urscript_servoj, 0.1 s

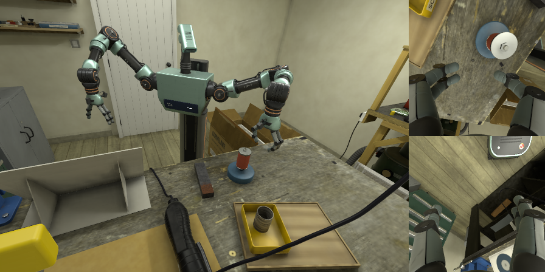R joints -9 140 119 -48 59 112, 411 -361 146, 0 0 -100, 0 100 0, 126, tips 0 -75 146, 12 74 147, -12 74 147. L joints 3 115 99 -65 90 -116, 410 511 198, 0 0 -100, -57 -82 0, 59, tips 0 38 137, 12 -38 139, -12 -38 139. Torso joints 639. Base. Camera 1131 443 636, -82 -23 -52, -30 95 6
servoj([-0.1623, 2.4387, 2.0833, -0.8337, 1.0351, 1.9469]) # right
rq_move(0) # right
set_thumb([0.000, -0.075, 0.146]) # right
set_index([0.012, 0.074, 0.147]) # right
set_middle([-0.012, 0.074, 0.147]) # right
servoj([0.0593, 1.9994, 1.7281, -1.1360, 1.5632, -2.0310]) # left
rq_move(136) # left
set_thumb([0.000, 0.038, 0.137]) # left
set_index([0.012, -0.038, 0.139]) # left
set_middle([-0.012, -0.038, 0.139]) # left
set_torso([0.639])
set_base([0.000, 0.000, 0.0000])

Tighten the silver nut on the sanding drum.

servoj([-0.1630, 2.4396, 2.0833, -0.8340, 1.0347, 1.9473]) # right
servoj([0.0470, 1.9682, 1.6128, -1.1731, 1.6077, -1.8546]) # left
rq_move(137) # left
set_thumb([0.000, 0.038, 0.136]) # left
set_base([0.000, 0.000, -0.0001])
